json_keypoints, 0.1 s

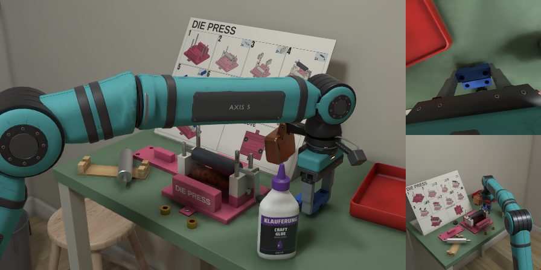R 637 -592 27, 0 0 -100, -97 26 0, 69. Camera -274 -767 578, 82 40 -41, 43 -90 -1
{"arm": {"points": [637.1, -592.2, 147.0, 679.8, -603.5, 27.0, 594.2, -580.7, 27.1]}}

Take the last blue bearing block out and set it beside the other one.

{"arm": {"points": [636.6, -592.4, 133.5, 675.6, -602.7, 13.5, 597.7, -581.9, 13.5]}}
